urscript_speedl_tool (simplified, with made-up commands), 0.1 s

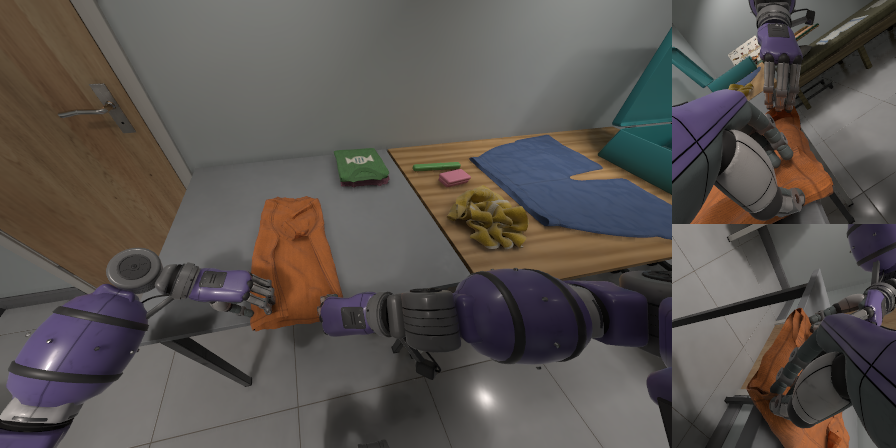R 4 474 190, -11 82 56, -98 0 -19, 0, tips 15 41 123, 21 54 125, 4 52 125, -13 48 122. L -167 476 192, 37 93 -2, -93 37 -9, 30, tips 15 -24 124, 21 -70 125, 4 -69 125, -12 -70 122. Base. Head -11 47. Camera 1284, 0 73 68, 100 0 0

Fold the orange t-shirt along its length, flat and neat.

right: speedl(in_tool([-0.011, 0.001, -0.016, -0.01, 0.08, 0.01]), a=5)
right: rq_move(255)
right: set_thumb([0.000, 0.000, 0.000])
right: set_index([0.000, 0.000, 0.000])
right: set_middle([0.000, 0.000, 0.000])
right: set_ring([0.000, 0.000, 0.000])
left: speedl(in_tool([0.000, 0.000, 0.000, 0.00, 0.00, 0.00]), a=5)
left: rq_move(179)
left: set_thumb([-0.001, -0.020, -0.006])
left: set_index([0.000, 0.025, -0.002])
left: set_middle([0.000, 0.009, 0.000])
left: set_ring([0.000, 0.000, 0.000])
set_base([0.000, 0.000, 0.00])
set_head([0.00, 0.00])
